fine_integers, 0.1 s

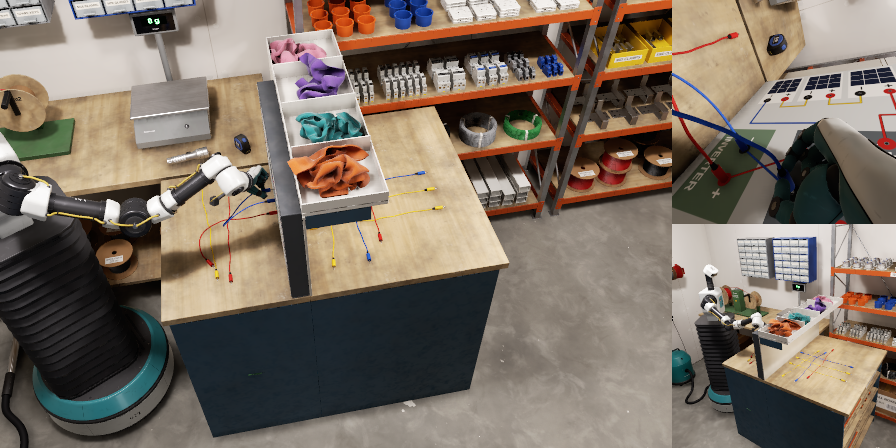R 682 -422 204, 54 -25 -80, 41 91 -1, 2, tips 17 34 106, 19 58 108, 6 46 62, -10 44 56, -22 42 51. Base. Camera -52 -1787 1691, 41 54 -73, 78 -62 -3
68172,-42161,20367,5286,24523,-1831,236,1729,3425,10614,1850,5760,10781,644,4563,6193,-1010,4358,5578,-2192,4183,5070,0,0,0

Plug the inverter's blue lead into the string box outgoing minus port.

68443,-42182,20433,5602,24710,-1834,0,1762,4627,9957,2054,4614,10052,646,4561,6202,-1020,4366,5570,-2218,4170,5081,-6,6,0
